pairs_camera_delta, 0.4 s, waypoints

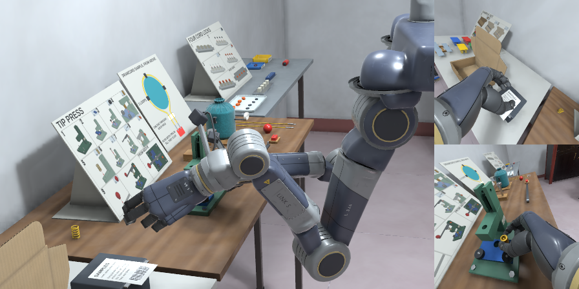R -29 105 1689, -66 50 56, 44 -35 83, 6, tips 17 31 124, 17 60 125, 7 45 63, -10 43 56, -22 42 51. L -140 121 1194, -51 42 75, 72 -27 64, 33, tips 15 -23 125, 24 -71 126, 6 -71 125, -10 -40 66, -21 -39 59. Base. Camera 714, -6 -94 -33

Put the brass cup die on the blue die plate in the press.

R: position x=-18 y=+3 z=+8 rotation rx=+0.1 ry=+0.5 rz=+0.1 grip=-6 thumb thumb_x=+2 thumb_y=+17 thumb_z=-5 index index_x=+2 index_y=-16 index_z=-6 middle middle_x=+0 middle_y=+0 middle_z=+1 ring ring_x=+0 ring_y=+0 ring_z=+0 little little_x=+0 little_y=+0 little_z=+0 | L: position x=+0 y=+0 z=+0 thumb thumb_x=+0 thumb_y=+0 thumb_z=+0 index index_x=+0 index_y=+1 index_z=+0 middle middle_x=+0 middle_y=+0 middle_z=+0 ring ring_x=+0 ring_y=+0 ring_z=+0 little little_x=+0 little_y=+0 little_z=+0 | base forward=+0 left=+0 turn_left=+0.0
